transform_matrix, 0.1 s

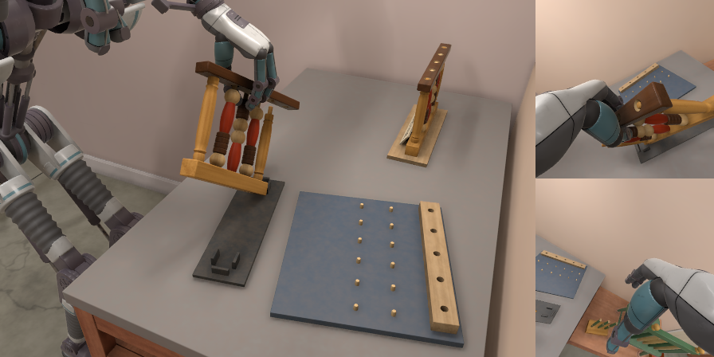R 643 -391 513, 0 0 -100, 100 0 0, 119, tips 21 -14 152, 30 130 154, 6 130 155. L 591 34 246, 0 -1 -100, -98 -22 0, 11, tips 22 -42 153, 34 -72 154, 10 -75 155. Base. Camera 1012 -674 627, -38 73 -57, 89 46 0
right matrix: 0.000 1.000 0.000 0.643 1.000 0.000 -0.002 -0.391 -0.002 0.000 -1.000 0.513; gripper: 0.119; thumb: 0.021 -0.014 0.152; index: 0.030 0.130 0.154; middle: 0.006 0.130 0.155
left matrix: 0.218 -0.976 0.005 0.591 -0.976 -0.218 -0.012 0.034 0.013 -0.002 -1.000 0.246; gripper: 0.011; thumb: 0.022 -0.042 0.153; index: 0.034 -0.072 0.154; middle: 0.010 -0.075 0.155
base: 0.000 0.000 0.000

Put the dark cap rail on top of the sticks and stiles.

right matrix: 0.000 1.000 -0.001 0.644 1.000 0.000 -0.003 -0.391 -0.003 -0.001 -1.000 0.512
left matrix: 0.221 -0.975 -0.001 0.587 -0.975 -0.220 -0.006 0.057 0.006 0.003 -1.000 0.235; gripper: 0.008; thumb: 0.022 -0.044 0.153; index: 0.034 -0.072 0.155; middle: 0.009 -0.073 0.154
